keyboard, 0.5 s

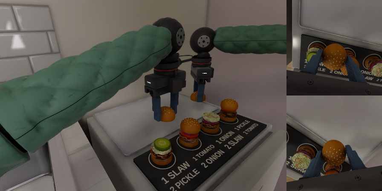R 207 239 563, 0 100 1, 9 -1 100, 52. L 55 217 396, 0 100 1, 82 0 57, 54. Base. Camera 337, -2 37 93, 100 5 0

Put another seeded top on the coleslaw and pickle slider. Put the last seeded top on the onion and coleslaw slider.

R> d13 f6 s92 x1 L> a17 f26 s58 x1
